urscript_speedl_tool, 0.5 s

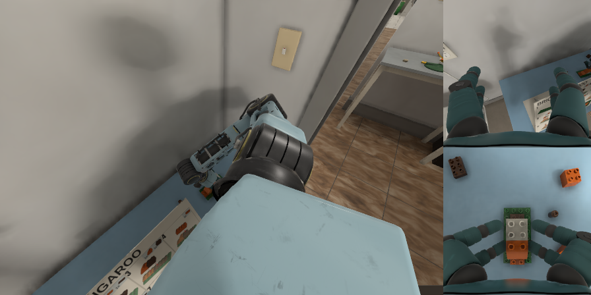R -27 655 367, 36 86 36, 70 0 -71, 38, tips 19 -27 112, 19 27 112, -19 22 110, -19 -22 110. L -435 276 -149, -37 58 73, 88 -1 47, 112, tips 19 66 131, 19 -66 131, -19 -66 131, -19 66 131. Base. Head -67 50. Camera 713, 0 76 65, 100 0 0

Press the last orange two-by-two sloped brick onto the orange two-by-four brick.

speedl(in_tool([0.001, 0.000, 0.000, 0.00, 0.00, 0.00]), a=5) # right
rq_move(167) # right
set_thumb([0.000, 0.000, 0.000]) # right
set_index([0.000, 0.000, 0.000]) # right
set_middle([0.000, 0.010, 0.003]) # right
set_ring([0.000, -0.011, 0.002]) # right
speedl(in_tool([0.000, 0.000, 0.000, 0.00, 0.00, 0.00]), a=5) # left
rq_move(0) # left
set_thumb([0.000, 0.000, 0.000]) # left
set_index([0.000, 0.000, 0.000]) # left
set_middle([0.000, 0.000, 0.000]) # left
set_ring([0.000, 0.000, 0.000]) # left
set_base([0.000, 0.000, 0.000])
set_head([0.00, 0.00])
